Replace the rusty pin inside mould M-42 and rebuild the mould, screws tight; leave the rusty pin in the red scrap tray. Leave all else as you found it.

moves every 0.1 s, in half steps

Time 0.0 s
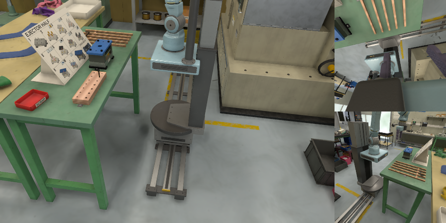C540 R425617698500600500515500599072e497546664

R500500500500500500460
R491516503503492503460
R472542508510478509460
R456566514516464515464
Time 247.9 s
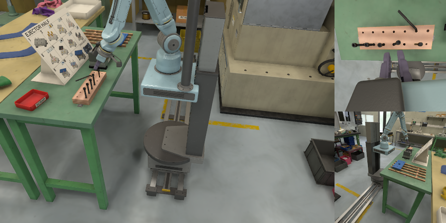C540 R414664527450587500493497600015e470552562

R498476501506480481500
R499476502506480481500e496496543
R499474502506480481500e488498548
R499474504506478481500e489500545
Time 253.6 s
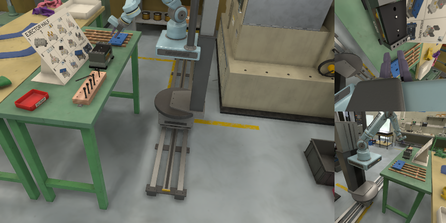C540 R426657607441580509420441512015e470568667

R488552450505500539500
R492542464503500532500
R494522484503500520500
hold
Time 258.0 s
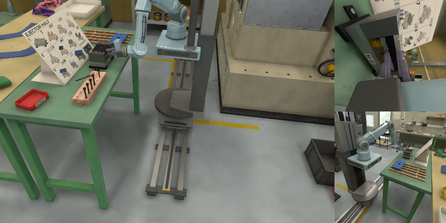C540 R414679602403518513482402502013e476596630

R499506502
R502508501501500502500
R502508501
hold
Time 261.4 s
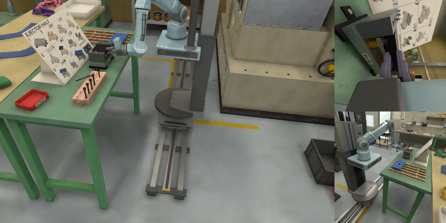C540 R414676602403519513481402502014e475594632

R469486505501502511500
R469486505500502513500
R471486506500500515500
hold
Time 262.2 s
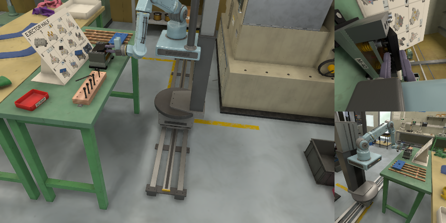C540 R413674602401508513492400501019e477597629

R481502507501502504500
R481504507502502513500
R482504505504502516500
R484502506502500515500
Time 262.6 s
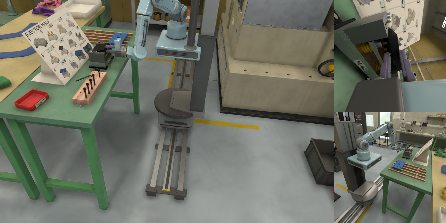C540 R413674602401499514501400500019e479601625

R486500506502500513500
R486498504503502511496
R488498505500502506500
hold
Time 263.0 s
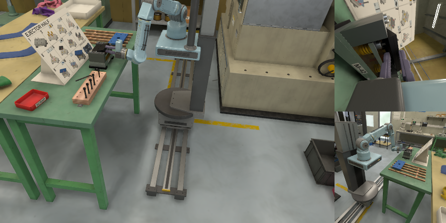C540 R412674602402489514511401499016e482604622

R488502505
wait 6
R491500503
R495500503
R498500501
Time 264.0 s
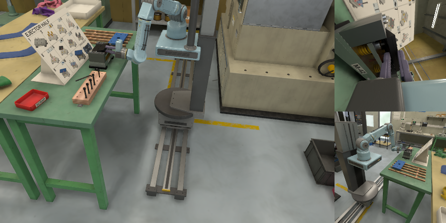C540 R412674602402489514511401499015e482604622

R499500502501500498513
R499500502
hold
hold
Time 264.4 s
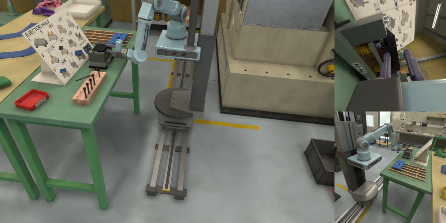C540 R412674602401490513510401499028e482604622

hold
R500498500499502498500
R500498500498502491500
R500498500497500482500
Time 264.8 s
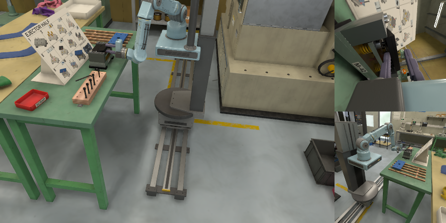C540 R412674602401493514507400499028e481603623

R498498501496498478500
R498498501497500476500
R496496501497500476500
R496496501496500484500
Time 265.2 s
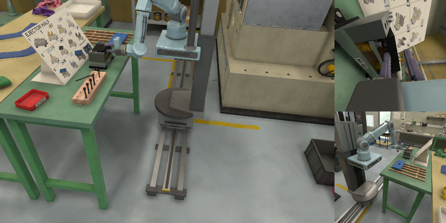C540 R413674602402512514488401502028e477595630

hold
hold
R496500501500500500500
R494500500499500496500
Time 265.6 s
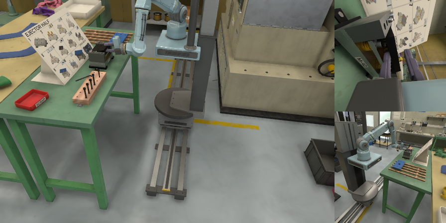C540 R412674602402515514485401502028e476594631

R489502501498500491500
R487502502499500489500
R485502502498500491500
R485500502
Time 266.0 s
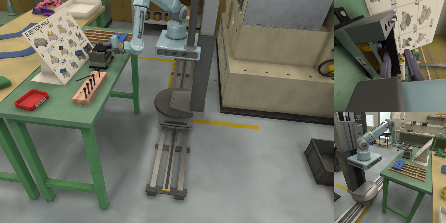C540 R411675602403523513478403503028e474592634

R484500504
R484502504
R484502504
hold
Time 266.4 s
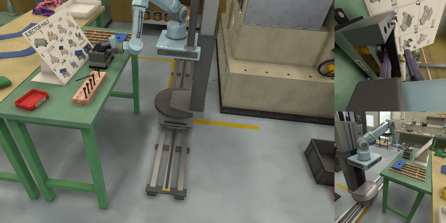C540 R409675602404523513477403504028e472593635

hold
hold
R498498501500502500472
hold
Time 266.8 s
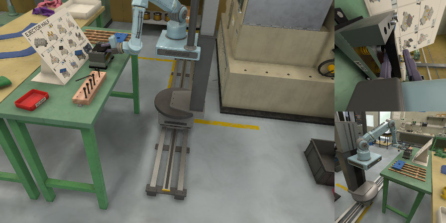C540 R408675602404523514477403504021e472593635

R500498500
hold
hold
R500498500500500500500
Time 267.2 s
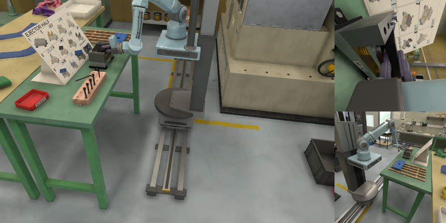C540 R408675602403522514478402503015e473593635

R500496500501500502500
R502492501500500506500
R502488501500500513500
R502484501501500517500e508508488
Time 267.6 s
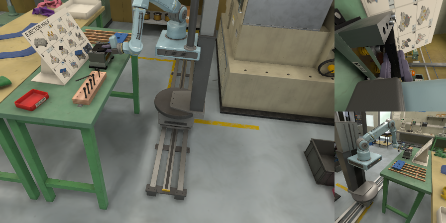C540 R408674602403518514482402503015e473594634

R502482501503500518500
R502482501504500516500
R502480499504500516500
R502480501502500513500
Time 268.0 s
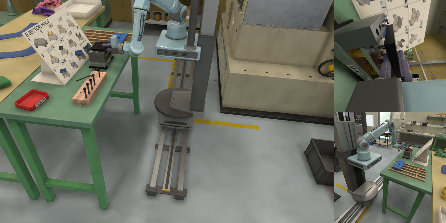C540 R409671602401508514492400502015e475595631

R501482502502500509500
R500488500502500507500
hold
hold
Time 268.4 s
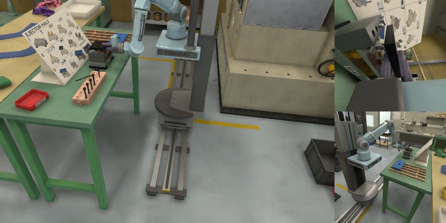C540 R408670602401506514494400501015e476595631

R501470502502502499500
R503448505502502494500
R502440513500500492500
R501450523499500489500
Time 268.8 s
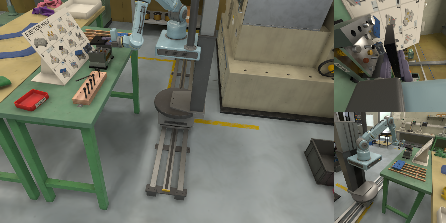C540 R409661604402514514486401501015e477587636

R500460535499502481500
R501472544497502474500
R502474557496500472500
R501474567497500470500
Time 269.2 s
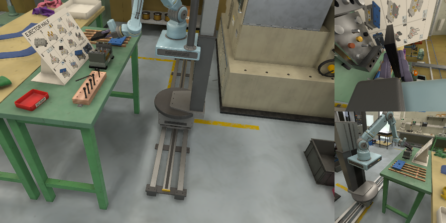C540 R409656615408537514464407505015e476574651

R502472571498500470500
R502472570498500470500
R502472570497500470500
R502474570497500470500
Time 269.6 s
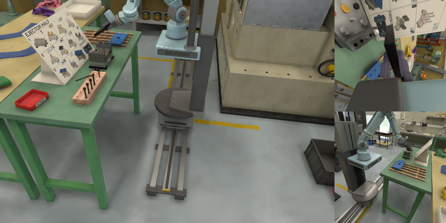C540 R409652630421560512440420508015e477562670

R497478572497500468500
R495482572497500468500
R489486572498500470500e500482569
R485488573498500470500e493490567
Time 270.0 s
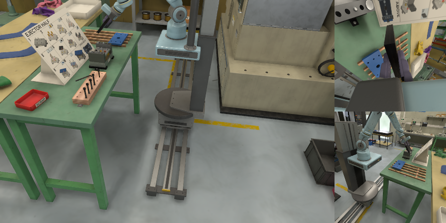C540 R407649645440579510421439511015e479556686

R478494581497500468500e487498563
R473500582497498468500e479506563
R467506582497498468500e465516563
R463510581497500470500e456524564
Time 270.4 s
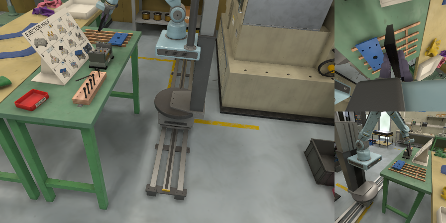C540 R401651663463593506408462512015e474557701

R463512581497500470500e450532562
R463512581497500468500e449538560
R465512575497500470500e449542552
R469514568497500470500e451544544
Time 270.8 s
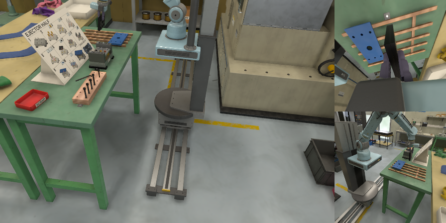C540 R393655680487599503402487513015e463565716

R475518555497500474500e455542531
R481524542497498480500e460538522
R487536530e467532513
R492546521501500498500e472528508
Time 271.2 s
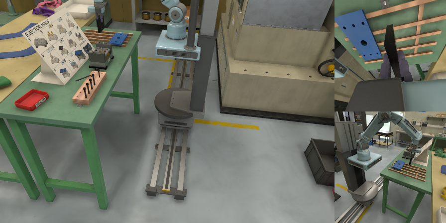C540 R389664689500600501401499512015e454574722

R495548511e477524501
R499538504e480518498
R502516499e489510497
R502500499e495502494
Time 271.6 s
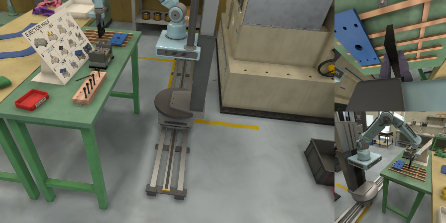C540 R389672689500600501401500513015e450578723

Re500498494
hold
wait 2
R502490501
hold
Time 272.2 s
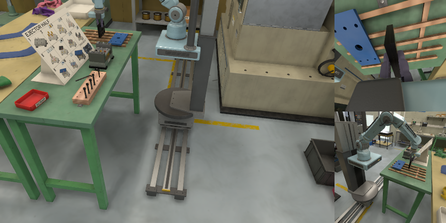C540 R389672689500600501401500513015e450578723

R502492501501500498500
hold
R500492500502500501500
hold
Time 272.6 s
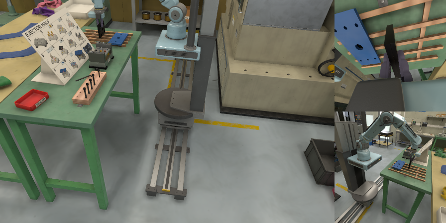C540 R389672689501600501401501513015e450578723

R502494501
R502502501
R500508500
R500508500
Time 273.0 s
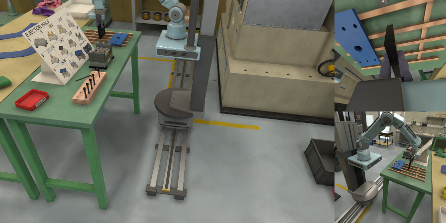C540 R389674689501600501401501513015e449579722

R500504500
R502500501
R500500500
R500500500
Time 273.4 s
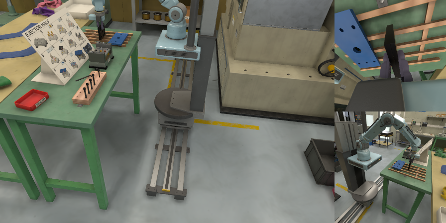C540 R389676689501600501401500513015e449580722

R500498500
R502496501
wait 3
R500496500
R500500500
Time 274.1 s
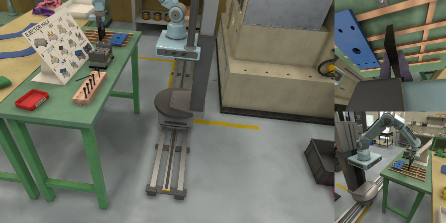C540 R389677689501600501401500513015e448581722

hold
hold
R500492500
hold
hold
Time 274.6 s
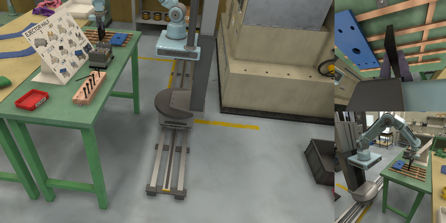C540 R389677689501600501401501513015e448581722

hold
R500500500500500500513
hold
hold
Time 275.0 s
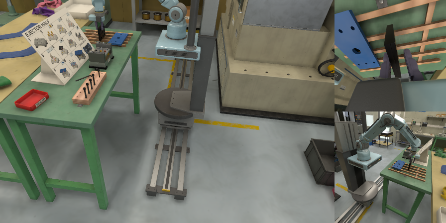C540 R389677689501600501401500513028e448581722

hold
hold
R502502501
R504504501
R506502500
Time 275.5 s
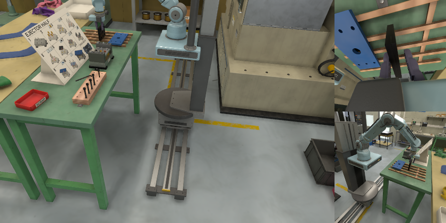C540 R389677689501600501401500513028e448581722

R509496498
R507486498
R504474499
R500462500
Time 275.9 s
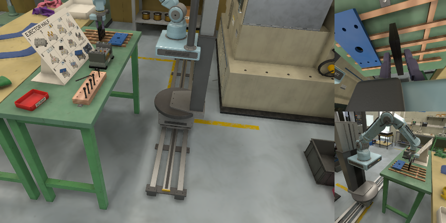C540 R390674689501600501401500513028e450578722

R500452500
R501464498
R501484498
R500498500
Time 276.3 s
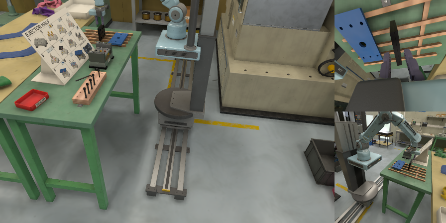C540 R390667689500600501401500513028e453575722

hold
hold
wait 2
R498502501
hold
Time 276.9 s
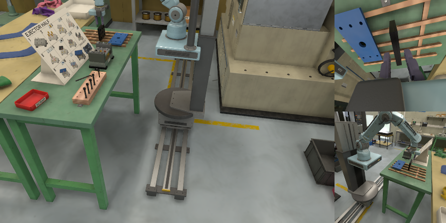C540 R390668689501600501401500513028e453575722

hold
hold
R506478481500506500500
R510460459500512500490
